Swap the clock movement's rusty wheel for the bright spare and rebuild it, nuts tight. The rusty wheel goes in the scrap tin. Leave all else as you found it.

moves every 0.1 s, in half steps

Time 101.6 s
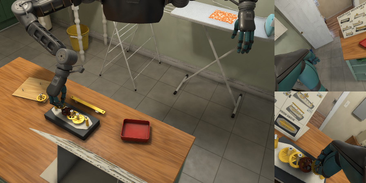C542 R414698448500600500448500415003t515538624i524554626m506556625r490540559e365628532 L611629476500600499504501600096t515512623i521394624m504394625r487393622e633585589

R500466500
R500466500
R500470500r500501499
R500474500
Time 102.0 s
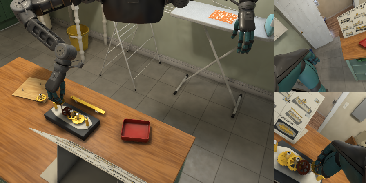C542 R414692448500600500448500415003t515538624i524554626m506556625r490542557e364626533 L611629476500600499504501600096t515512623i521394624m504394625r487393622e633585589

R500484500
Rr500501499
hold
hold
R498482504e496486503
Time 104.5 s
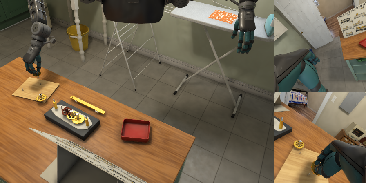C542 R369698505500600496448496415003t515538624i524554626m506556625r490543556e363599601 L611629476500600499504501600096t515512623i521394624m504394625r487393622e633585589

hold
R500514500498500502500e498514500
R500526500e496526500
R500532500498500502500e501550510
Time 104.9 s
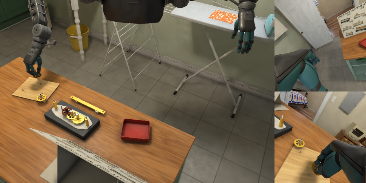C542 R369701505499600495448495415003t515538624i524554626m506556625r490543556e362601601 L611629476500600499504501600096t515512623i521394624m504394625r487393622e633585589

R500530498e505562525
R500524500e507556525
R500518500e508542517 Le500498500
R500514500e508534515
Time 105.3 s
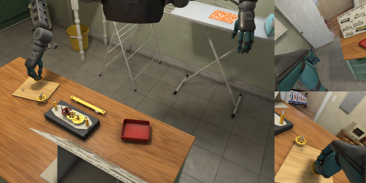C542 R369706505499600494448495415003t515538624i524554626m506556625r490543556e364612605 L611629476500600499504501600096t515512623i521394624m504394625r487393622e633585589

R500514500e507530509
Re505518509
hold
hold
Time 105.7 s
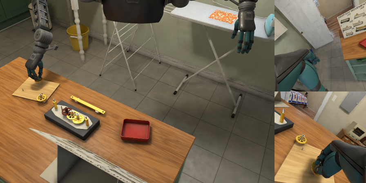C542 R369708505499600494448495415003t515538624i524554626m506556625r490543556e365616606 L611629476500600499504501600096t515512623i521394624m504394625r487393622e633585589

hold
R500506500e503512504
R498512500e507524509
R498514500e509528511
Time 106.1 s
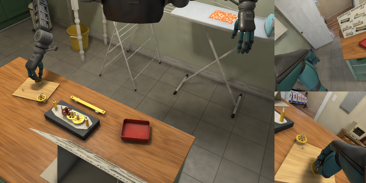C542 R369709505499600494448495415003t515538624i524554626m506556625r490543556e365619607 L611629476500600499504501600096t515512623i521394624m504394625r487393622e633585589

R500512500m500496498e509526509
Rt500504499i499499499m500499499r500499502
Rt500497500i499505500m500505500r500498506
Rt500492501i500509500m500508500r500499507
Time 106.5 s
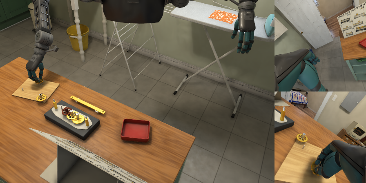C542 R369710505499600494448495415007t515536624i524557625m506559625r490541560e366622608 L611629476500600499504501600096t515512623i521394624m504394625r487393622e633585589

Rt500492501i500509500m500508500r500500507
R500502500t500493501i500506500r500499505
Rt500495500m500501500
hold
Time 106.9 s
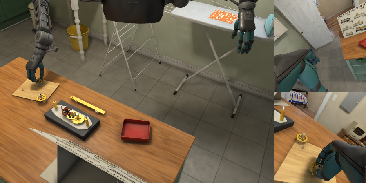C542 R369710505499600494448495415021t515529624i524565625m506565625r490540566e366622608 L611629476500600499504501600096t515512623i521394624m504394625r487393622e633585589

Rt499497500
hold
Rt500499500i500499500
Rt501506499i500497499m500498499r500500499
